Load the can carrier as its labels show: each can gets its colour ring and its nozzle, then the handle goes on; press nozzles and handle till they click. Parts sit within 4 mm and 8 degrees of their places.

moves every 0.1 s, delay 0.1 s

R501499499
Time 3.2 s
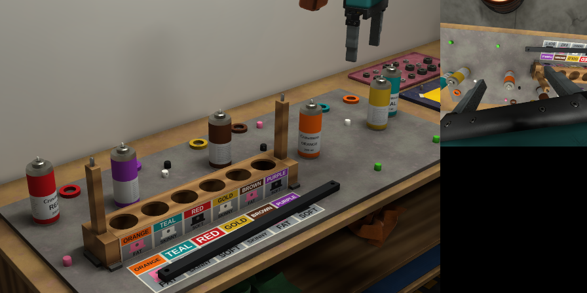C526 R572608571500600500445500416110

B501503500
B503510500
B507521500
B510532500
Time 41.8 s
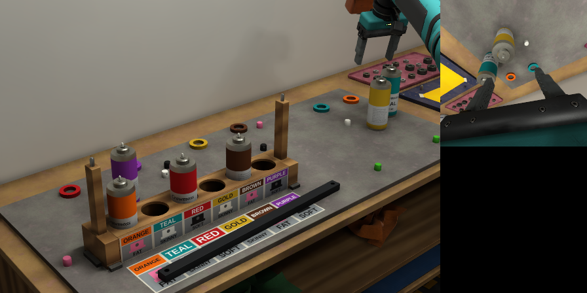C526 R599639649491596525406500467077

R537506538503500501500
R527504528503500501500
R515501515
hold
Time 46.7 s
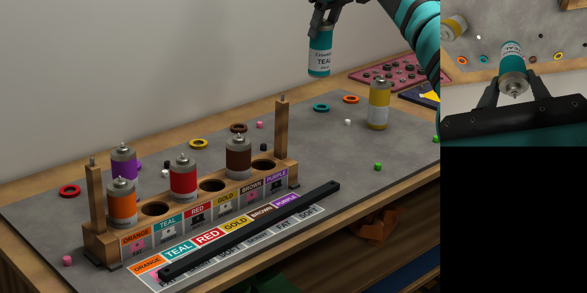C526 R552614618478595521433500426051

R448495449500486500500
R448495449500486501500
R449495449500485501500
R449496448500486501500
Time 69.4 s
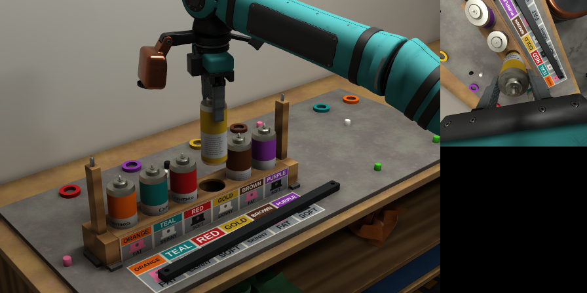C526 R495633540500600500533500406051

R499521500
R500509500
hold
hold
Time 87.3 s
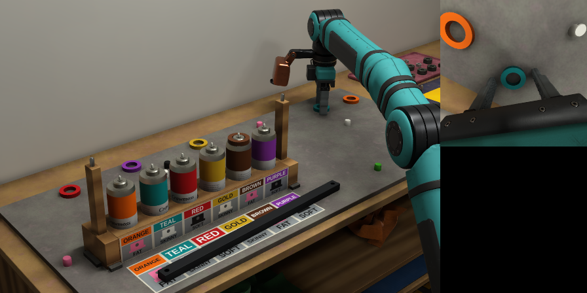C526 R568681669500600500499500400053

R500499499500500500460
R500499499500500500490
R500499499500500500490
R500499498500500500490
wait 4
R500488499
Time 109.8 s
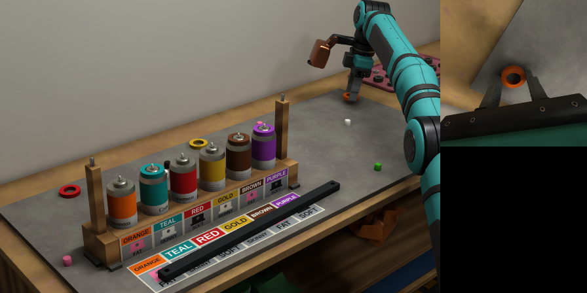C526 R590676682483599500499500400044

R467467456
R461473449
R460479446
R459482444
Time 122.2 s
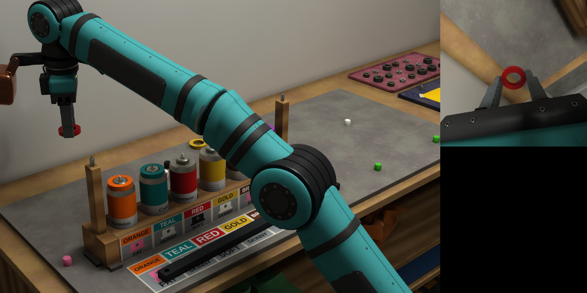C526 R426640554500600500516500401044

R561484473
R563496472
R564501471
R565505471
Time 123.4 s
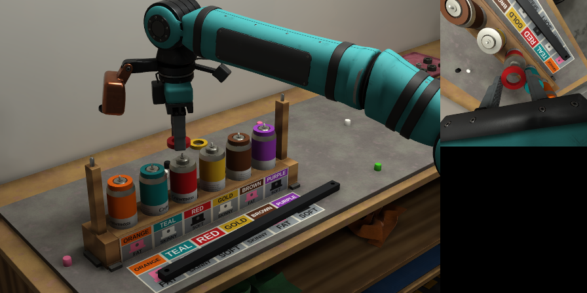C526 R481639529500600500516500401044

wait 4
R501498499
hold
hold
R501507499
R500515499
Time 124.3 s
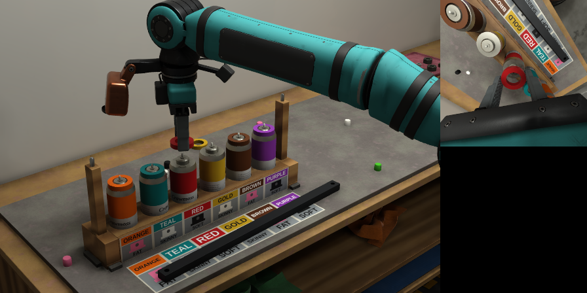C526 R481639529500600500516500401044

R500520499
R501518499
R501515499
R501511499
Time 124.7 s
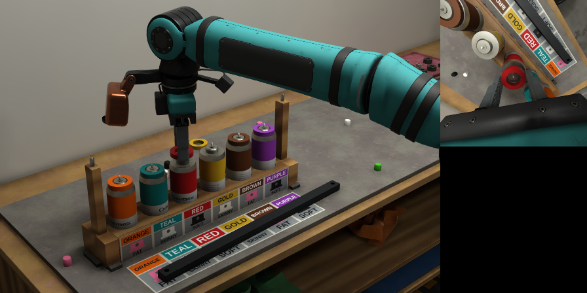C526 R481645529500600500516500401044

R501507499
hold
R501500499
hold
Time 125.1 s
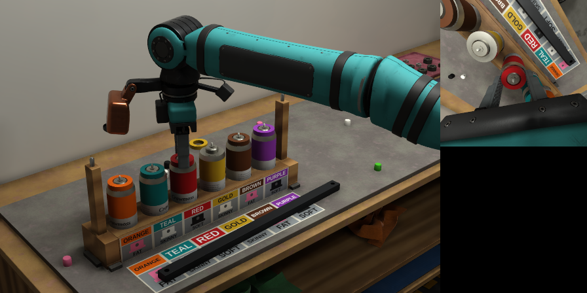C526 R481648529500600500516500401044

hold
hold
R501499499500500500513
hold
hold
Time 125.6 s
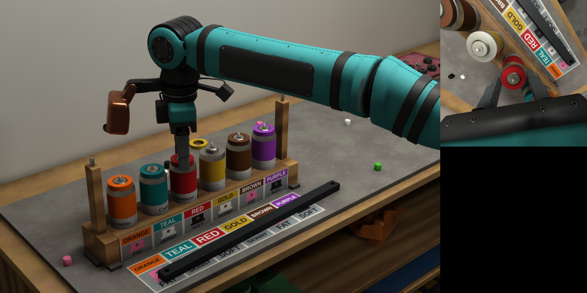C526 R481648529500600500516500401057

hold
R501497500
R501489500
R501479502
R502473512
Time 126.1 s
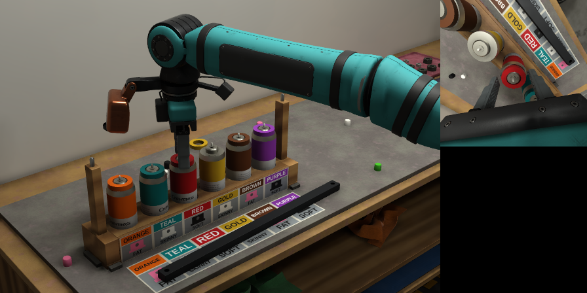C526 R481644529500600500516500401057

R502474525
R503486543
R503499556500500500504
R504511563
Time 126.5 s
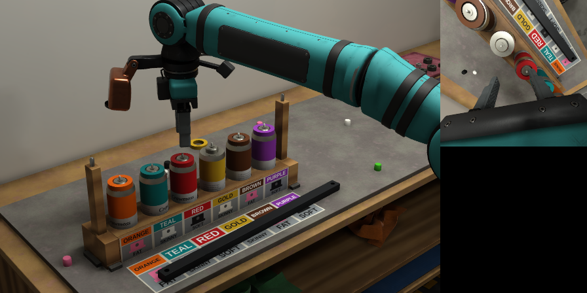C526 R481640541500600500516500401061

R504518564501500500504
R505522563
R505524563501500500503
R504524563
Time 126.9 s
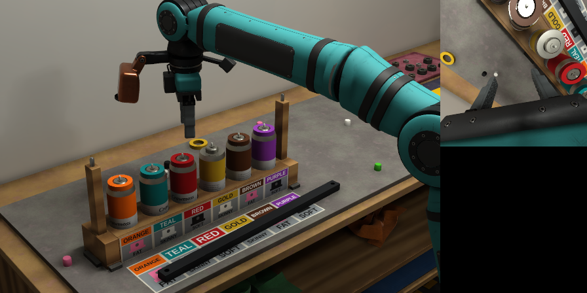C526 R483647563500600500516500401068

R504525563
R504525562
R504525562
R503525562
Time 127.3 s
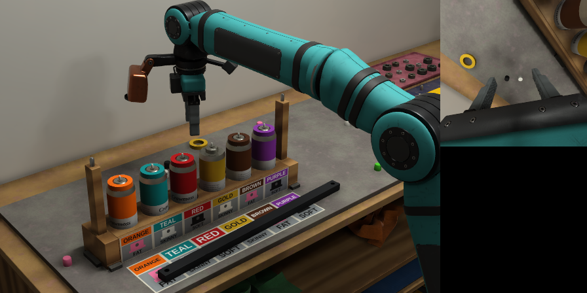C526 R484656585500600500516500401068

R503526562
R504527560
R503527556
R503524544
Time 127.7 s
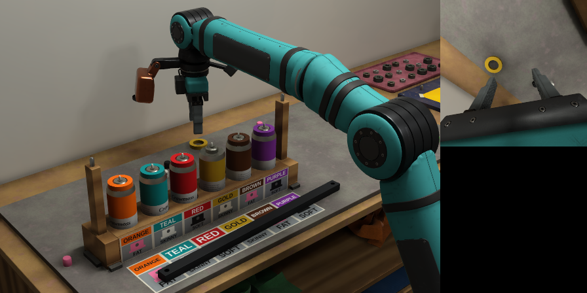C526 R485665606500600500516500401068

R502519529
R502511514
R501504505
hold
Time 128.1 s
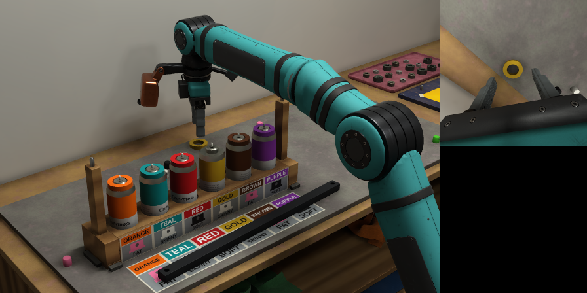C526 R485671614500600500516500401068

hold
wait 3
R499498498
hold
hold
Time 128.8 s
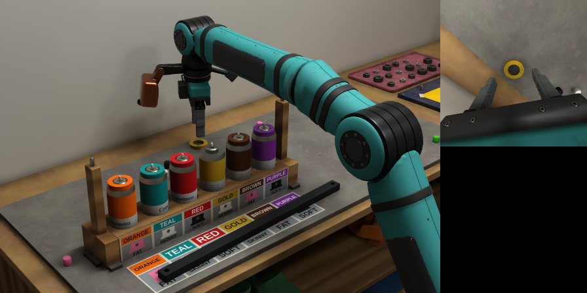C526 R485671614500600500516500401068

R500499498
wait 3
R500509499
R501519499
R501523499
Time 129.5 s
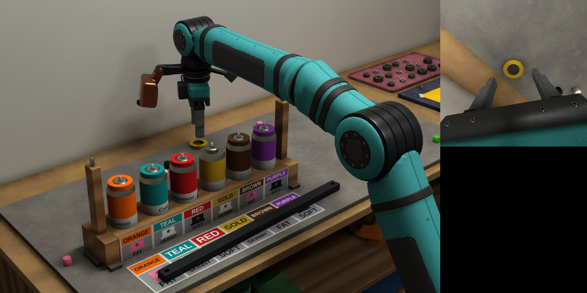C526 R485672614500600500516500401068

R501520498
R500515498
R500512498
R500507499
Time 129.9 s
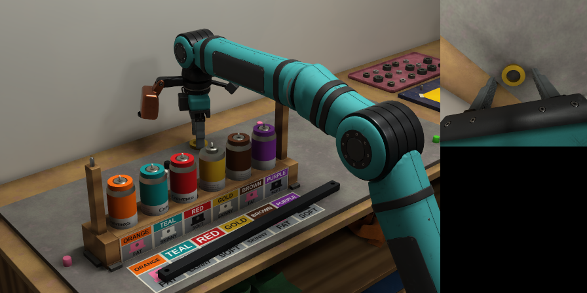C526 R485680614500600500516500401068

hold
hold
R500498498500500500460
R500498498500500500460
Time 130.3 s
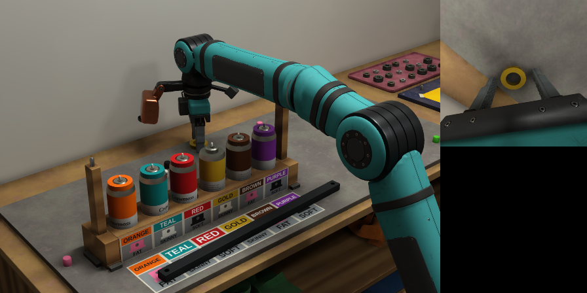C526 R485681614500600500516500401068

R500498499500500500460
R501499499500500500460
R501499499500500500490
R501499499500500500490
R500499499500500500490
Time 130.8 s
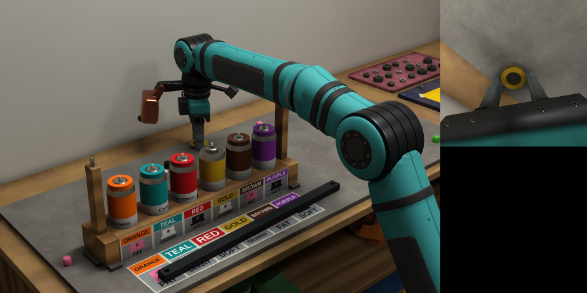C526 R485681614500600500516500401044

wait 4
R500488498
R500476498
R501457498
R501443497
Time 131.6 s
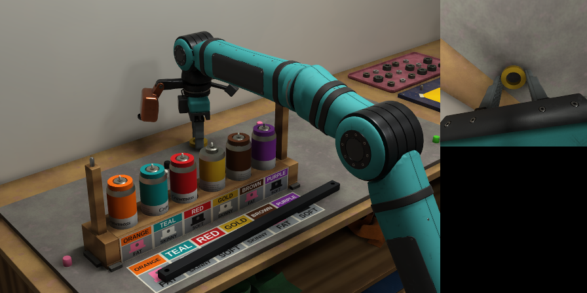C526 R485677614500600500516500401044

R501435493
R502433485
R504437472
R506444460
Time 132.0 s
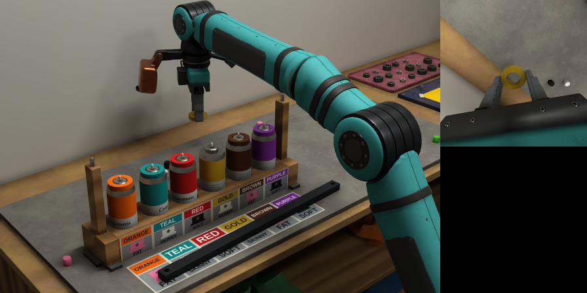C526 R485656611500600500516500401044

R507455449
R508467441
R509478435
R509487432
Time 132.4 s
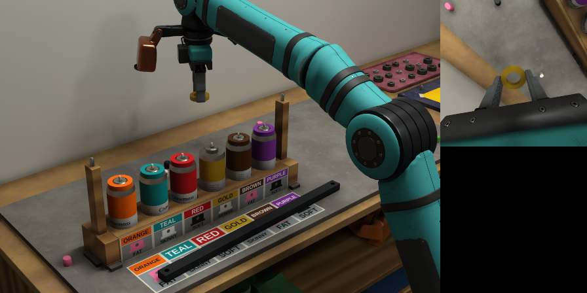C526 R488642594500600500516500401044

R510493431
R509496430
R510497430
R510497430
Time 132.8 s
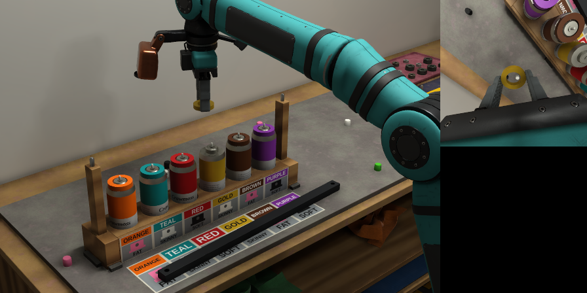C526 R491640571500600500516500401044

R510497431
R509497434
R507497445
R506498459
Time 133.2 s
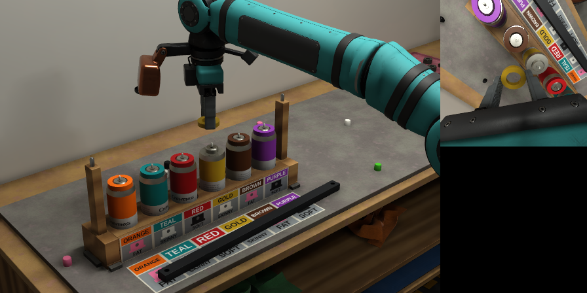C526 R494639548500600501516500401044

R504499477
hold
hold
hold
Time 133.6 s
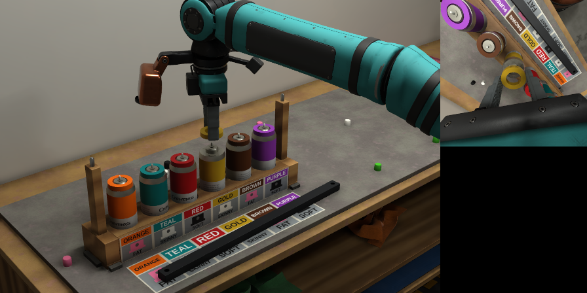C526 R495639540500600500516500401044

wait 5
R501499500
hold
hold
R501507499
R501514499
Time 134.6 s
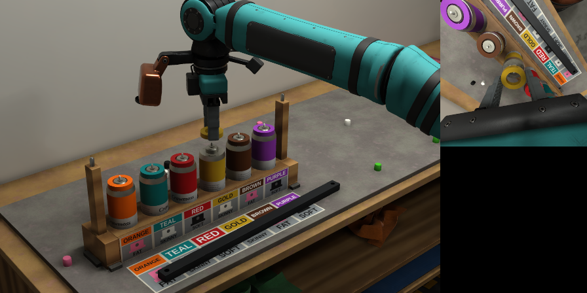C526 R495639541500600500516500401044

R501519499
R501518499
R501515499
R501512499
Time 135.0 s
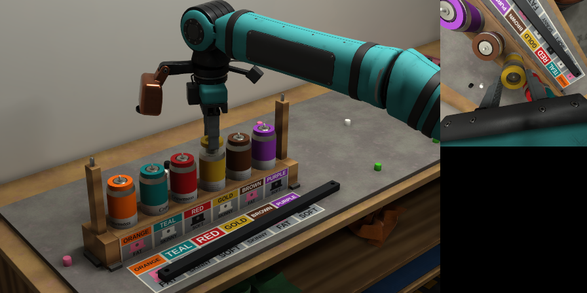C526 R495645540500600500516500401044

hold
hold
hold
R500499499
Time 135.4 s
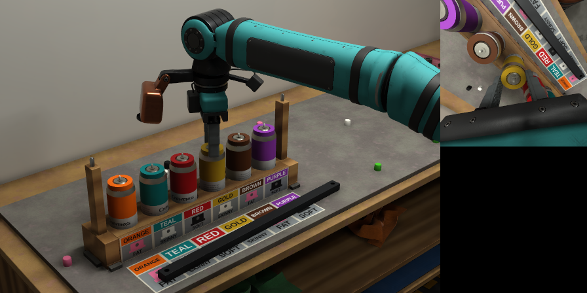C526 R495648540500600500516500401044

hold
hold
R501499499500500500513
hold
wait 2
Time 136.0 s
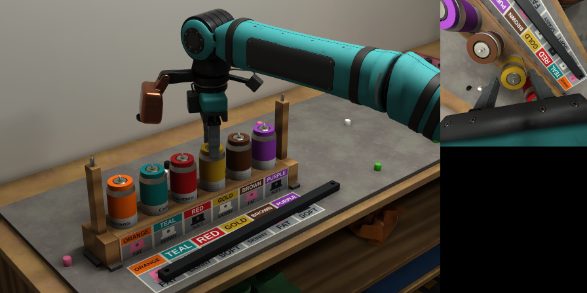C526 R495648540500600500516500401057

R501494500
R501485500
R502474504
R504467512
R508470526
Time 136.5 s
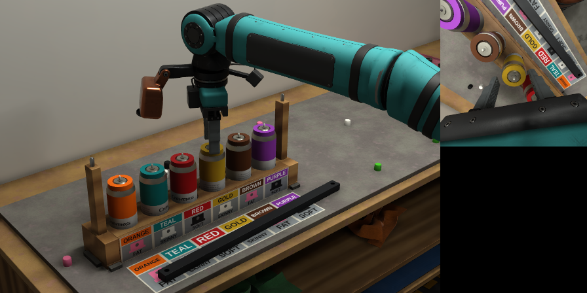C526 R495643541500600500516500401057

R513482541
R516496553500500500497
R518507559
R519514560501500500495
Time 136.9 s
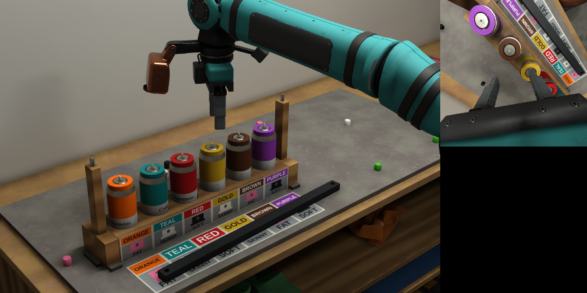C526 R499637555500600500516500401054

R519519560
R519522559501500500493
R518523559
R518523558500500500494
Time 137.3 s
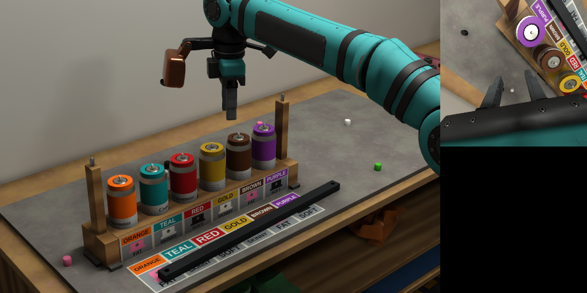C526 R505644576500600500516500401042

R518523558
R518523558
R518523558
R518523558
